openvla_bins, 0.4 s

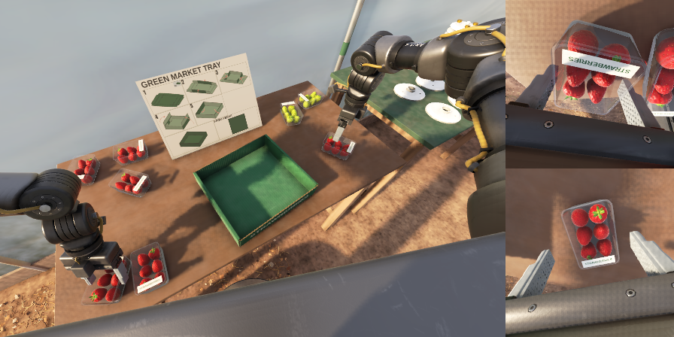R 334 -148 769, 0 58 82, 53 -69 49, 98. L -390 296 548, 1 86 51, 100 -2 1, 78. Base. Camera 659, 0 -58 -82

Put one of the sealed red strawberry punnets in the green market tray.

128 128 128 128 128 128 227 135 86 82 128 126 126 175 128 128 128
